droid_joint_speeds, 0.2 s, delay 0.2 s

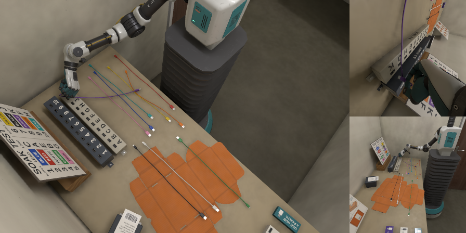R joints 24 23 70 64 -55 -135, 623 -340 906, 84 -14 -52, 4 98 -21, 0, tips 18 38 106, 19 52 108, 6 44 65, -10 43 58, -22 41 53. Torso joints 458. Base. Camera 755 381 2041, -36 -20 -91, -68 73 11

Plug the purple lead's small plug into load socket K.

[0.00, 0.00, -0.01, 0.00, 0.00, 0.00, 1.00, 0.000, 0.000, 0.000, 0.000, 0.000, 0.000, 0.000, 0.000, 0.000, 0.000, 0.000, 0.000, 0.000, 0.000, 0.000, 0.000, 0.000, 0.000, 0.00]
